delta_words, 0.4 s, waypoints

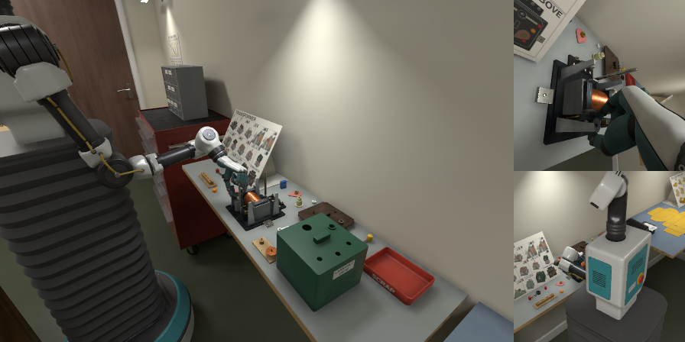R -85 454 738, -2 91 -42, 100 0 -6, 11, tips 16 28 124, 15 64 125, 7 45 63, -10 43 56, -22 42 51. Base. Camera 1333, -1 44 90, 100 3 0

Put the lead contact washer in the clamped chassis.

R down 6 near 1 tipaway 0 close 11t500510498i502489497m500500500r500499501l501499500 B500500500
